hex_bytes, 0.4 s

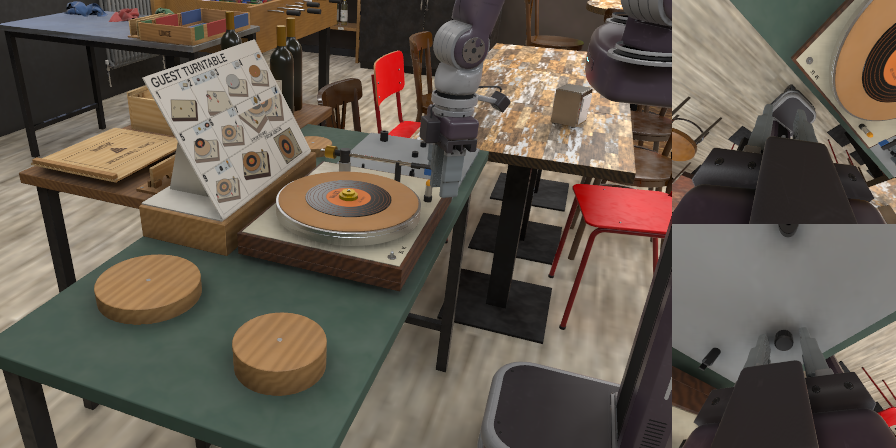R 287 588 1500, 0 100 0, 78 0 62, 44. L 186 397 924, -1 100 1, -23 -1 97, 32. Base. Camera 608, 1 46 89, 100 -2 0

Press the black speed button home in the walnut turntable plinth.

803803810800800800883800800800800800800A97800800800
